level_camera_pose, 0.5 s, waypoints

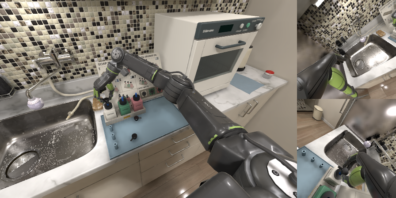R -213 393 451, -3 100 -1, -88 -3 -48, 19, tips 14 31 124, 24 65 125, 6 64 125, -10 43 56, -22 42 51. L -531 137 19, 0 100 0, 47 0 -88, 96, tips 15 12 123, 21 -106 124, 4 -106 125, -13 -107 122, -28 -104 102. Base. Head -28 41. Camera 1406, 0 66 75, 100 0 0
R447598363497600499412497452019t500500500i500500500m500500500r500500500l500500500 L367534255500600500547500412096t500500500i500500500m500500500r500500500l500500500 B500500500 E500500

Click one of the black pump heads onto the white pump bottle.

R447601363498600498412498452004t506538482i496479493m499481491l501499500
